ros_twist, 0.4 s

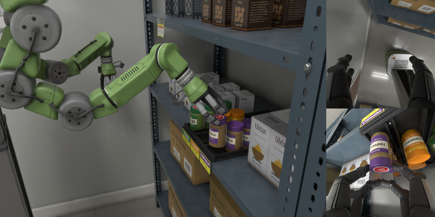R 541 -376 136, 52 -45 -72, 65 76 0, 44, tips 18 -28 146, 18 31 146, -18 5 139, -18 -5 139. L 415 347 37, 0 0 -100, 0 -100 0, 126, tips 18 74 147, 18 -74 147, -18 -74 147, -18 74 147. Base. Camera 8 -985 496, 44 81 -39, 87 -49 -4

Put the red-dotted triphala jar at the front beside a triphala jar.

right_twist: {linear: {x: 0.000, y: -0.005, z: -0.007}, angular: {x: 0.00, y: 0.00, z: 0.00}}
right_gripper: {position: 0.029}
right_thumb: {thumb_x: 0.000, thumb_y: 0.000, thumb_z: 0.000}
right_index: {index_x: 0.000, index_y: 0.000, index_z: 0.000}
right_middle: {middle_x: 0.000, middle_y: 0.000, middle_z: 0.000}
right_ring: {ring_x: 0.000, ring_y: 0.000, ring_z: 0.000}
left_twist: {linear: {x: 0.000, y: 0.000, z: 0.000}, angular: {x: 0.00, y: 0.00, z: 0.00}}
left_gripper: {position: 0.126}
left_thumb: {thumb_x: 0.000, thumb_y: 0.000, thumb_z: 0.000}
left_index: {index_x: 0.000, index_y: 0.000, index_z: 0.000}
left_middle: {middle_x: 0.000, middle_y: 0.000, middle_z: 0.000}
left_ring: {ring_x: 0.000, ring_y: 0.000, ring_z: 0.000}
cmd_vel: {linear: {x: 0.000, y: 0.000}, angular: {z: 0.000}}
